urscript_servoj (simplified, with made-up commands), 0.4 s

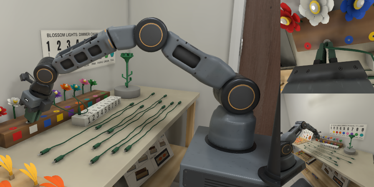R joints -20 50 65 -18 39 35, 698 195 75, 49 -2 -87, -6 -100 -1, 10. Torso joints 391. Base. Camera 51 790 366, 37 -89 -25, -92 -38 0
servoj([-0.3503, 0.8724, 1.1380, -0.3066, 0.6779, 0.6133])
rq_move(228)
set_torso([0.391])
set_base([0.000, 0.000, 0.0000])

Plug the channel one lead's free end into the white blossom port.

servoj([-0.3492, 0.8743, 1.1258, -0.2975, 0.7050, 0.5992])
rq_move(201)
